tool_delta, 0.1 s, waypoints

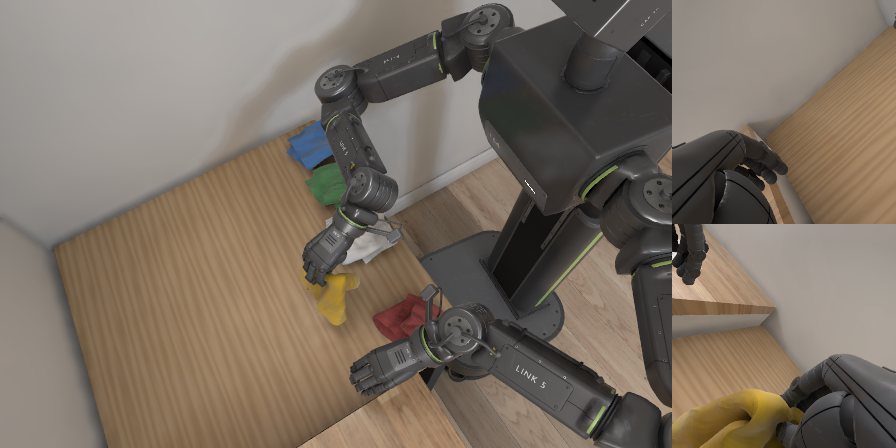R -92 817 338, -21 97 -14, -71 -25 -66, 0, tips 9 43 99, 19 49 105, 5 53 106, -11 46 103, -24 45 92. L -2 825 171, -25 97 -1, 90 24 35, 68, tips 12 1 105, 18 -79 105, 3 -80 105, -11 -80 102, -23 -80 90. Base. Camera 1802, -8 87 48, 100 9 0

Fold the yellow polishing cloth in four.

R515495499499498517500t508521486i498482491m500486493r500499499l500501500 L500500500500500500501t500500500i500500500m500500500r500500500l500499499 B500500500
